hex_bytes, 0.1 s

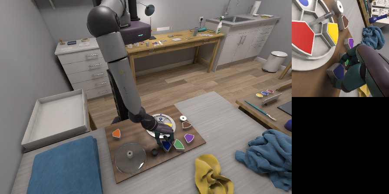R 83 606 354, 16 90 -39, 92 0 38, 24, tips 15 20 125, 15 73 125, 6 43 75, -10 40 66, -21 38 59. Base. Camera 638, -2 64 77, 100 3 0

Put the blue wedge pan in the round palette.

7CA80178A800800800EDB80C8537E880D7B37E78008008008008007F380D7F17F5800800800
